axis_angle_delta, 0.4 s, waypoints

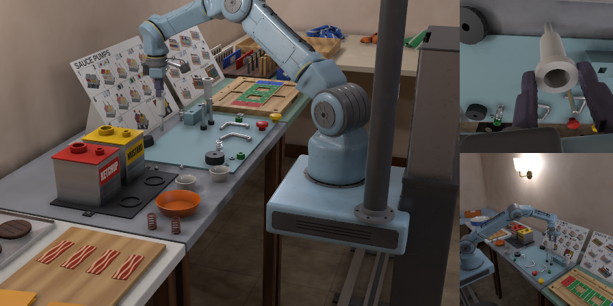R 671 -231 136, 0 -1 -100, 26 -96 0, 37. Base. Camera -178 1432 688, 32 -87 -38, -94 -34 -1

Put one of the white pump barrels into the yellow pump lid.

position: -0.6 13.0 6.6; gripper: 2.8
base: 0.0 0.0 0.0
